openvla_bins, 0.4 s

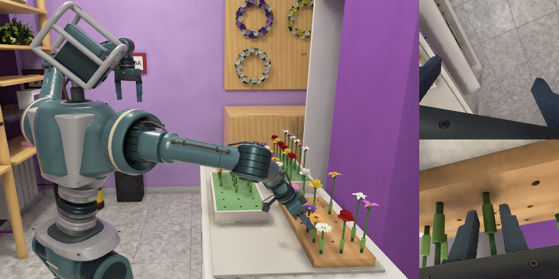R 339 289 1067, 62 76 22, -4 -25 97, 26. L -337 -175 1300, 0 96 26, -83 -14 54, 110. Base. Camera 639, 0 -96 -26

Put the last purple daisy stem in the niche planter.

128 128 128 128 128 128 0 128 128 128 128 128 128 255 128 128 128
